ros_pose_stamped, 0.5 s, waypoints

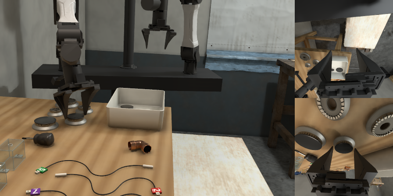R 585 -200 29, 34 21 -91, -53 85 0, 65. L 252 97 210, 2 -1 -100, -2 100 -2, 75. Camera 1573 -88 384, -95 11 -29, 11 99 5
right_pose: {position: {x: 0.5853, y: -0.2003, z: 0.0292}, orientation: {x: -0.267, y: 0.941, z: 0.058, w: 0.199}}
right_gripper: {position: 0.0647}
left_pose: {position: {x: 0.2518, y: 0.0970, z: 0.2104}, orientation: {x: -0.009, y: 1.000, z: -0.007, w: 0.010}}
left_gripper: {position: 0.0750}

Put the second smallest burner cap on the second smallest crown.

right_pose: {position: {x: 0.5832, y: -0.2000, z: 0.0412}, orientation: {x: -0.268, y: 0.942, z: 0.060, w: 0.194}}
